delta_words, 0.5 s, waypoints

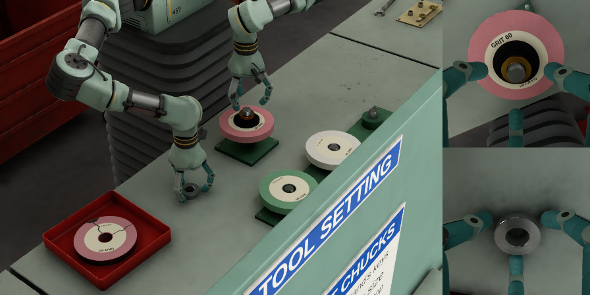R -115 1209 1404, 0 100 0, 58 0 -82, 59, tips 0 -37 147, 33 19 146, -32 19 147. L 38 1065 1596, 0 100 0, -63 0 -78, 67, tips 0 41 146, 36 -21 146, -36 -21 146. Base. Camera 1226, -2 61 79, 100 3 0

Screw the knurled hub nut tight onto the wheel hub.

R right 1 down 1 close 17t500510500i493496500m508495500 L up 11 near 1 tipaway 0 open 1t500500500i501500500m500500500 B500500500
